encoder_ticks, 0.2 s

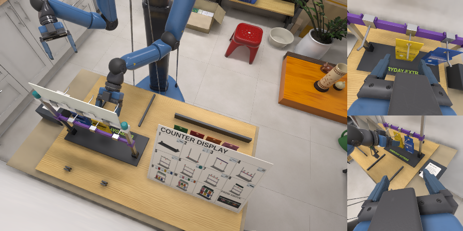R joints 48 -3 133 60 -108 -54, 417 -313 1111, 66 51 -56, 61 -79 0, 94. L joints -34 17 88 -23 -58 28, 638 -66 1002, 78 -12 -61, -15 -99 -1, 78. Torso joints 762. Base. Camera 985 257 1763, -48 -4 -88, -18 98 5
2593,2009,3563,2733,820,1437,94,1665,2246,3046,1783,1389,2372,78,762,0,0,2048

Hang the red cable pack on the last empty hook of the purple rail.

2592,2009,3564,2732,820,1437,94,1672,2195,3126,1795,1366,2352,74,762,0,0,2048
